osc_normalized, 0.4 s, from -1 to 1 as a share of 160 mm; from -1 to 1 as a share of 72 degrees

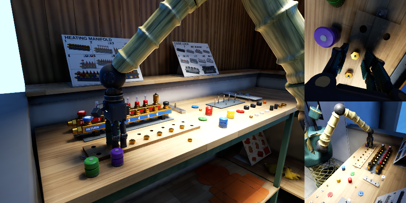R 719 -295 923, 0 0 -100, 62 -79 0, 43. Base. Camera 555 281 1218, 6 -97 -25, -100 -6 0

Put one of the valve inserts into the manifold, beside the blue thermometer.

[0.003, -0.002, -0.022, 0.000, 0.000, 0.000, 0.35, 0.000, 0.000, 0.000]
